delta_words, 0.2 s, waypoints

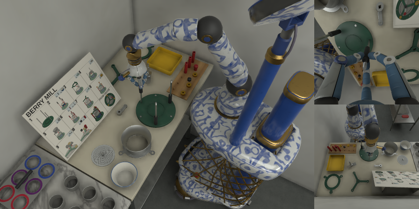R -76 1060 867, 10 99 -4, -25 7 97, 12, tips 0 -15 147, 11 6 146, -12 6 146. Base. Camera 1222, 0 82 58, 100 -1 0

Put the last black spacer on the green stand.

R down 9 tipright 3 close 12t500514493i489489492m510492494
